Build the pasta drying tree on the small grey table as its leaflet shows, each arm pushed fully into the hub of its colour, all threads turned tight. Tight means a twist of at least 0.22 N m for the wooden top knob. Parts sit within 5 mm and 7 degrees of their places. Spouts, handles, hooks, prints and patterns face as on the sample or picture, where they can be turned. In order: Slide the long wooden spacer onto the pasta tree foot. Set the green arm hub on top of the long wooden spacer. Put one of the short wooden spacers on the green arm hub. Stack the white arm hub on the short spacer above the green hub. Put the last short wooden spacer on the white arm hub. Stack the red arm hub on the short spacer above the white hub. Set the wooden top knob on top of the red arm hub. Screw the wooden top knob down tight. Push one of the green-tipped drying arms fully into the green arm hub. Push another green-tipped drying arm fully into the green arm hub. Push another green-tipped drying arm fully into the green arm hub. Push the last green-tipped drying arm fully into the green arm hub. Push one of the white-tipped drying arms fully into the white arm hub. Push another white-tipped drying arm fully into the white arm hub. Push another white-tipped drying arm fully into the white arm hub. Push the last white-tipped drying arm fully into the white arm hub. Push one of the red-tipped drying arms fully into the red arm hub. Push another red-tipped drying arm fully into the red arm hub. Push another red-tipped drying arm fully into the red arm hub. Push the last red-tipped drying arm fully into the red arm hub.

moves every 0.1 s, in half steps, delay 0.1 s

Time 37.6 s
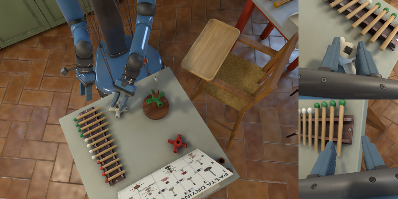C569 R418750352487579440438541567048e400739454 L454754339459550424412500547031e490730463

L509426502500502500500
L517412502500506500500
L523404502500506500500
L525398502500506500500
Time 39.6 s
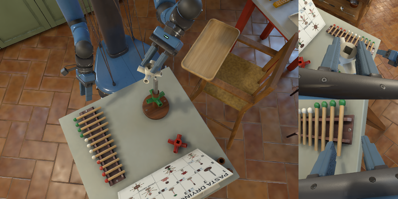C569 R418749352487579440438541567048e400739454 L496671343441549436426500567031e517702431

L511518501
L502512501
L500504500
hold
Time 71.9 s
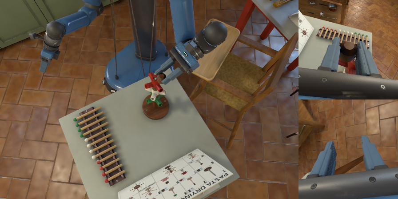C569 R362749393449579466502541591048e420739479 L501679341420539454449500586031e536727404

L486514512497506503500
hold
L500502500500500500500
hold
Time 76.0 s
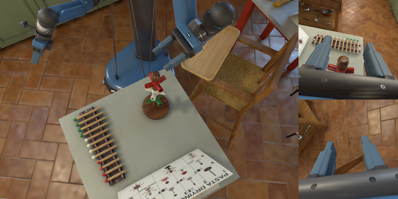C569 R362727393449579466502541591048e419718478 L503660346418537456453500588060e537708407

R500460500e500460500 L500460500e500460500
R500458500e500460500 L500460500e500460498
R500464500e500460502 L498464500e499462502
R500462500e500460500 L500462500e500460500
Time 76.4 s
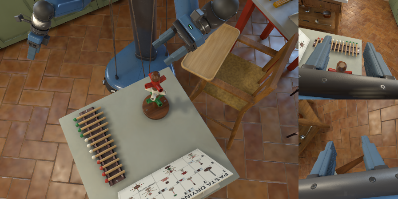C569 R362719393449579466502541591048e419709478 L503652346418537456453500588060e537699408

R500460500e500460500 L500458500e500460498
R500460500e500460500 L500460500e500460500
R500462500e500460502 L500462500e500460500
R500462500e500460502 L500462500e499462502
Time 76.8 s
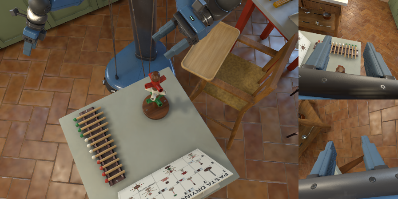C569 R362710393449579466502541591048e419700478 L503643346418537456453500588060e537690408

R500470500e501460506 L500468502e496464507
R500480502e503468505 L500480502e496474509
hold
hold
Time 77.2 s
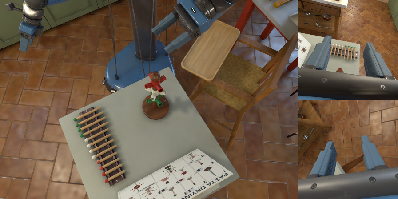C569 R362704393449579466502541591048e420694479 L503637346418537456453500588060e536685409

hold
hold
hold
hold
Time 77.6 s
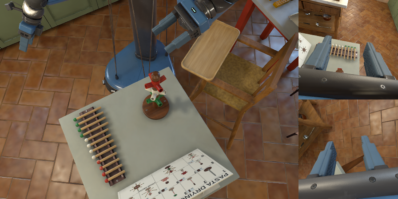C569 R362705393449579466502541591048e420694479 L503637346418537456453500588060e536685409

B500498504
B499495511
B499492519
B498489527
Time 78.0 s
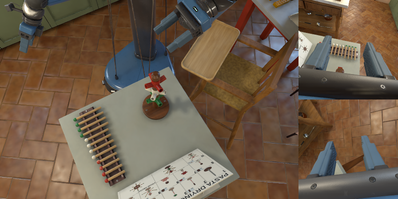C569 R363704390450579464499541591048e418694478 L506637348420537453450500586060e537685412

B498486534
B498483541
B498481547
B498478554
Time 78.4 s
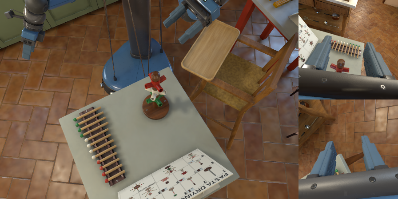C569 R368704380454579458488541591048e412694474 L515637355426537444440500580060e538685423

B498476560
B497474565
B497472569
B497470573
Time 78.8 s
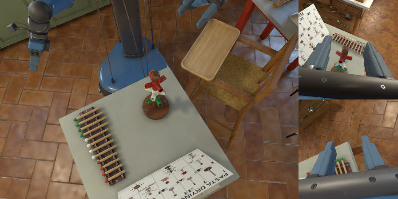C569 R379704364464579450470541586048e404694465 L528637369438537430425500566060e537685440

B497468576
B497468578
B498467581
R500500498 B498467582
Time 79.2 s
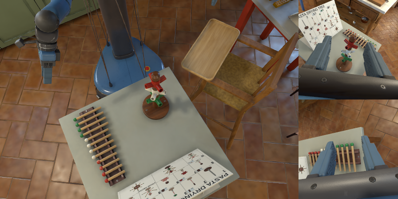C569 R396704349477579443450541577048e396694453 L539637390457537418411500546060e532685460

B497467582
B497467581
B497467580
B497468578
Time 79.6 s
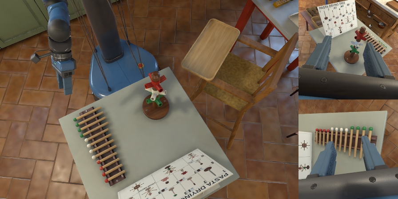C569 R417704338491579439433541562048e391694438 L546637413479537409403500523060e521685479

B497470575
B497471571
B498472567
B498474562
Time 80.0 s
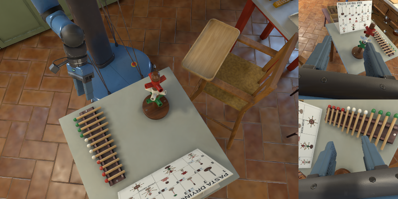C569 R437704332505579439421541545048e390694425 L546637434499537407400500501060e507685494

B498477557
B497480551
B498482545
B498485538
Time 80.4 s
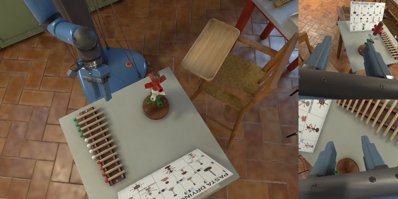C569 R452704331515579440414541532048e391694415 L544637449514537408401500485060e496685502

B498488531
B498491523
B499493515
B500496508
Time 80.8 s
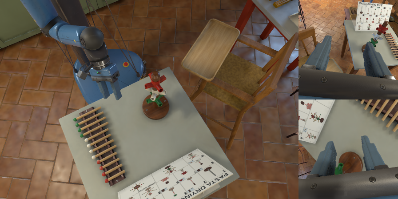C569 R460704332520579442412541526048e392694410 L542637456521537410403500477060e490685505

hold
hold
hold
hold
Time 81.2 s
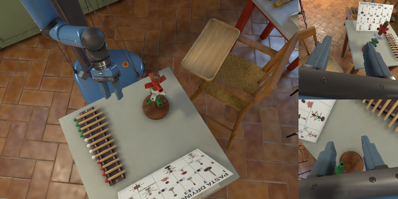C569 R460704332520579442412541525048e392694410 L542637457522537410403500477060e490685505

hold
hold
hold
hold
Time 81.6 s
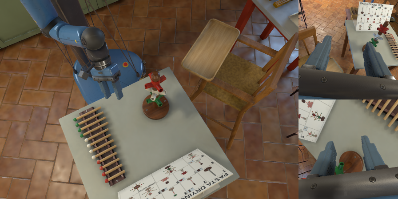C569 R460704332520579442412541525048e392694410 L542637457522537410403500477060e490685505

hold
L499506488502500500500
L496512470505502497500
L490520447511504495500
L487530427517504494500
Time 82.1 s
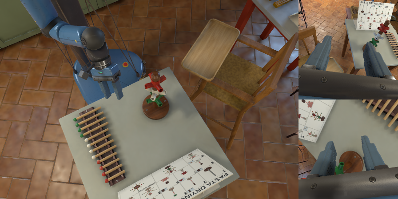C569 R460704332520579442412541525048e392694410 L541639452521539411403502478060e489685501

L485536411518506491500
L483538403520508491500
L481540404523508492500
L481540404523506492500
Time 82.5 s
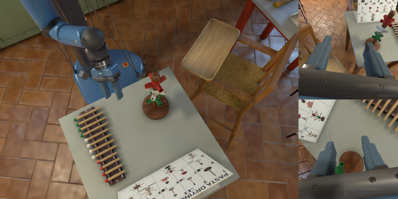C569 R460704332520579442412541525048e392694410 L538647432520551416402511484060e486686490

L481538404521508493500
L481536404521508493500
L479536402523508492500
L479536402523510492500
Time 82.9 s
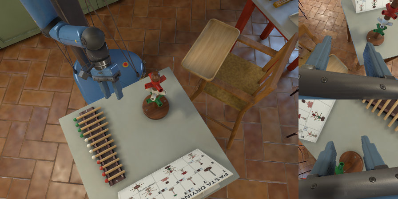C569 R460704332520579442412541525048e392694410 L534656411518563425402519492060e484684477

L477534403525512494500
L475534403525512494500
L475532403525512494500
L474532406526512495500
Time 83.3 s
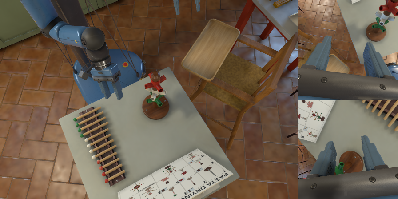C569 R460704332520579442412541525048e392694410 L528664389516576437403524505060e483679463

L474530406526512497500
L473528404528514497500
L473524402529514499500
L473520404529514501500
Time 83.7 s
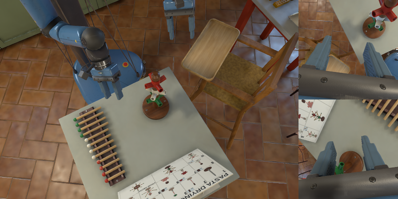C569 R460704332520579442412541525048e392694410 L522671368512587453405524520060e483668446

L473516412530514503500
L473512418530514503500
L468508430530516503500
L463502443528516503500
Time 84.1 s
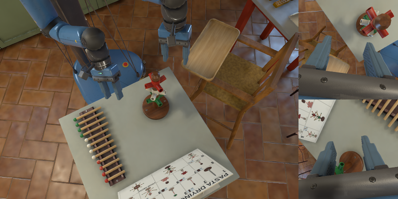C569 R460704332520579442412541525048e392694410 L516675349507596474408516535060e482649428

L458496465526514504500
L451492486524514504500
L451496502522514505500
L456504513517512504500
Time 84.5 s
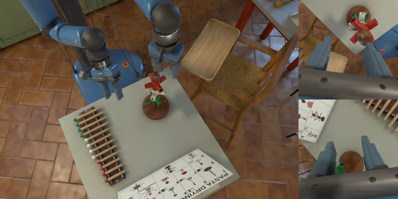C569 R460705332520579442412541525048e392694410 L506675342502600493412505548060e478633419

L470512514509508502500
L484518508504504501500
L495514503
hold
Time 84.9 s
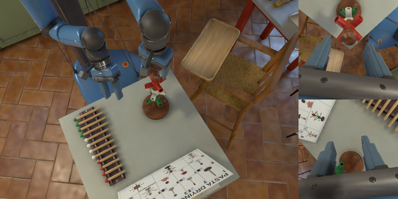C569 R460704332520579442412541525048e392694410 L500677344500600500415500553060e476635419

hold
hold
L500512502500500500488
L500526502
